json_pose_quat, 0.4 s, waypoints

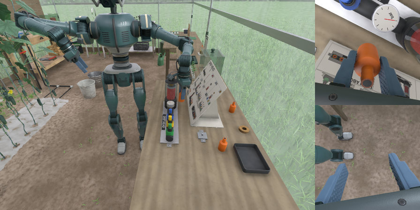R 381 -173 303, -6 42 -90, 99 16 1, 66. L 531 373 159, -1 -1 -100, -100 -3 1, 35. Base. Camera 1322 128 648, -82 10 -56, 13 99 -1
{"right": {"position": [0.381, -0.173, 0.303], "rotation": [0.166, -0.632, -0.743, -0.145], "gripper": 0.066}, "left": {"position": [0.531, 0.373, 0.159], "rotation": [0.005, 0.716, -0.698, 0.001], "gripper": 0.035}, "base": [0.000, 0.000, 0.000]}

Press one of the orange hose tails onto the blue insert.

{"right": {"position": [0.381, -0.174, 0.303], "rotation": [0.166, -0.632, -0.743, -0.146]}, "left": {"position": [0.585, 0.308, 0.164], "rotation": [0.002, 0.725, -0.688, 0.003], "gripper": 0.024}}
